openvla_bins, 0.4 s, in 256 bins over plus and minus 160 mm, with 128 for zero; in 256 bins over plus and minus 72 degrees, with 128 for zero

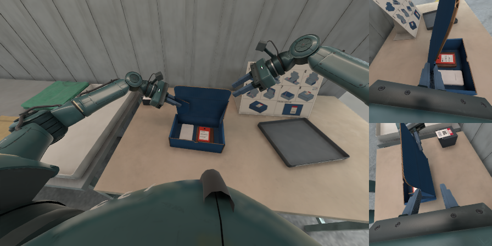R 205 -136 492, -65 34 67, 17 -80 58, 46. L -27 -91 573, 85 34 41, -18 90 -39, 5. Base. Head 11 47. Camera 538, 0 -68 -73

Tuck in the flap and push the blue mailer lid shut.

60 125 123 125 145 116 106 126 137 125 139 130 127 7 128 128 128 128 128
